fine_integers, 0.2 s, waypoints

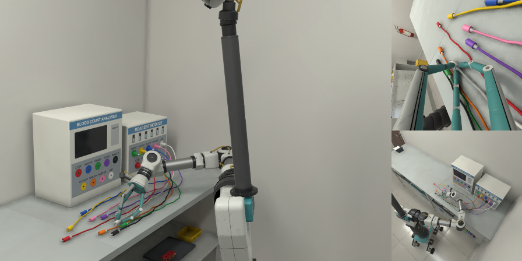R 514 -205 914, 22 76 -62, -17 -59 -79, 13, tips 0 -12 200, 11 5 200, -12 6 200. Base. Camera -2 1280 1660, 15 -96 -23, -98 -17 6
51400,-20536,91425,-22172,3098,-1547,1252,0,-1216,20012,1131,537,20004,-1211,553,19977,0,0,0

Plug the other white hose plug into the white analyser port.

51366,-20575,91081,-22188,3104,-1531,0,0,-929,19992,719,452,19971,-707,409,19964,-14,-4,-1
